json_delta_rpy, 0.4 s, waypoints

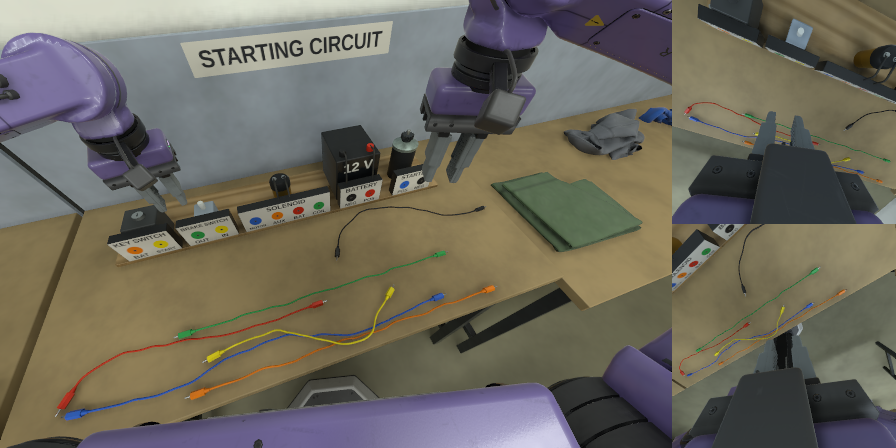R 383 -180 1254, 1 0 -100, -15 -99 0, 24. L 457 264 1157, 9 4 -100, 39 -92 0, 24. Base. Head -5 53. Camera 124 -6 1487, 60 -6 -80, -9 -100 0

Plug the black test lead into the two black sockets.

{"right": {"position": {"x": 32.5, "y": -48.9, "z": -40.5}, "rotation": {"roll": -0.3, "pitch": -0.7, "yaw": -9.0}}, "left": {"position": {"x": 4.1, "y": -50.1, "z": -25.5}, "rotation": {"roll": -0.3, "pitch": 0.2, "yaw": -30.2}}, "head": {"pan": 0.0, "tilt": -0.1}}
